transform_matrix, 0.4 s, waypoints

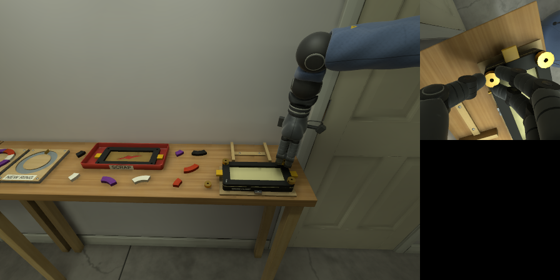R 695 -244 949, 0 1 -100, -91 42 1, 11, tips 0 -18 176, 15 16 177, -15 15 178. Base. Head 2 35. Camera 145 -3 1414, 82 3 -58, 3 -100 0
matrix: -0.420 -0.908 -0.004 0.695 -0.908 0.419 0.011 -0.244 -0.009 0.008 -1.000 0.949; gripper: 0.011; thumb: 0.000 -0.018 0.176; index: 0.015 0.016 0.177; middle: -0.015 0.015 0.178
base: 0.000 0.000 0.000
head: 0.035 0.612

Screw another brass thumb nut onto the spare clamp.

matrix: -0.939 -0.343 -0.003 0.693 -0.343 0.939 0.008 -0.246 -0.001 0.009 -1.000 0.949; gripper: 0.000; thumb: 0.000 -0.005 0.171; index: 0.015 0.006 0.174; middle: -0.015 0.004 0.174
head: 0.033 0.613
